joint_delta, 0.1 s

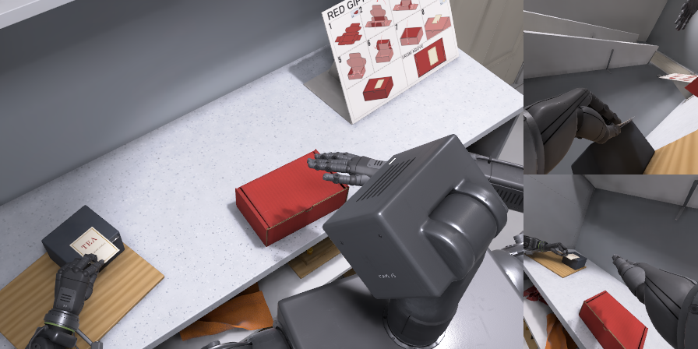R joints 24 66 -42 128 69 -30 16, 429 -125 1074, 7 49 -87, 76 54 36, 24, tips 46 87 62, 22 121 81, 4 126 89, -14 122 82, -33 103 71. L joints 9 26 10 52 -40 69 61, 531 350 939, 75 -53 -40, -33 23 -91, 0, tips 13 -32 104, 20 -41 105, 5 -44 105, -8 -34 53, -17 -33 48. Torso joints 855. Base. Camera -155 261 2021, 57 -22 -79, -35 -94 1

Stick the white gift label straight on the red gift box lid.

R501499500499500499500499i500501499m500502497r499500500l500500500 L498501500507499495504500t502489496i499504499m499506497r500500498l501500499 B500500500
